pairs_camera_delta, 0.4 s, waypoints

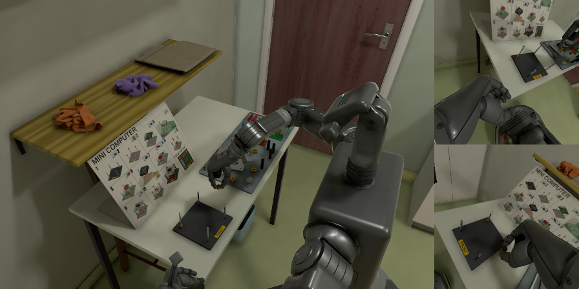R 4 142 1160, 0 85 52, -100 -1 2, 2, tips 15 34 124, 16 57 126, 7 45 65, -10 42 58, -21 42 52. L -59 380 946, 69 25 68, 68 12 -73, 20, tips 15 -29 124, 21 -64 125, 4 -64 125, -12 -65 122, -27 -67 109. Base. Camera 990, 0 -77 -64

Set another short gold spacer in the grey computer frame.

R: position x=-36 y=+94 z=-95 rotation rx=-0.1 ry=-7.0 rz=-5.7 grip=-1 thumb thumb_x=+0 thumb_y=+8 thumb_z=-2 index index_x=+1 index_y=-8 index_z=-2 middle middle_x=+0 middle_y=+0 middle_z=+0 ring ring_x=+0 ring_y=+0 ring_z=+0 little little_x=+1 little_y=-1 little_z=+0 | L: position x=+0 y=+0 z=+0 rotation rx=+0.0 ry=+0.0 rz=-0.1 grip=-1 thumb thumb_x=+0 thumb_y=+0 thumb_z=+0 index index_x=+0 index_y=+0 index_z=+1 middle middle_x=+0 middle_y=+0 middle_z=+0 ring ring_x=+0 ring_y=-1 ring_z=+0 little little_x=+0 little_y=+0 little_z=+0 | base forward=+0 left=+0 turn_left=+0.0
